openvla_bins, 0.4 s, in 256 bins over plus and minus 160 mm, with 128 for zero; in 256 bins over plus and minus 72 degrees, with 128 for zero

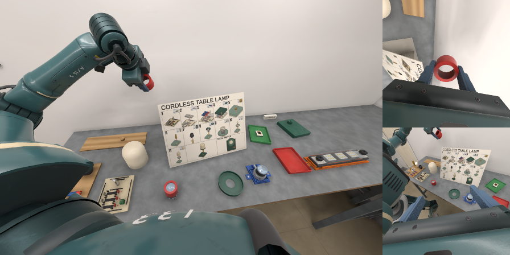R 328 84 147, -65 -5 76, 65 -55 52, 110. L -177 -177 494, 3 15 99, -4 -99 15, 51. Base. Head 24 42. Camera 556, 0 -74 -67

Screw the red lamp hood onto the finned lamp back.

128 128 128 128 128 128 255 212 159 95 126 147 140 106 128 128 128 128 128
